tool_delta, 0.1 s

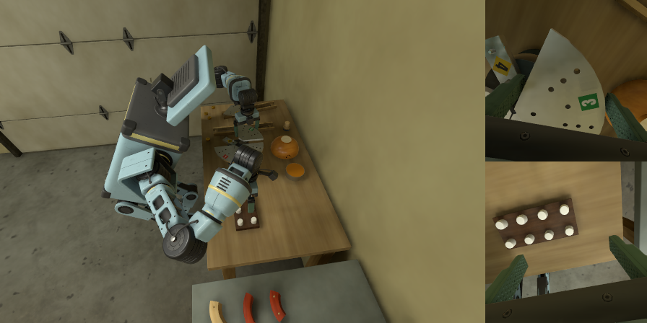R 18 744 496, 1 100 0, 14 0 -99, 110. L 18 817 952, -2 100 0, 91 1 41, 106. Base. Camera 1769, 0 74 67, 100 0 0

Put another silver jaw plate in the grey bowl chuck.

R500500500 L502500501500498500491 B500500500
